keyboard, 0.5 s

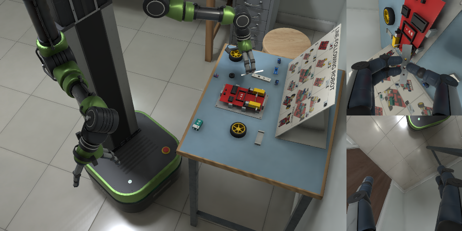R -304 1078 596, 0 100 0, 82 0 58, 126, tips 0 -75 146, 12 74 147, -12 74 147. L 266 1164 1086, 17 59 -79, 5 79 61, 7, tips 0 12 128, 12 -12 131, -12 -12 130. Base. Camera 2059, -4 80 60, 100 5 0

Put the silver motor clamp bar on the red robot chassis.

L> d7 r6 s22 i8 e27 l13 x7
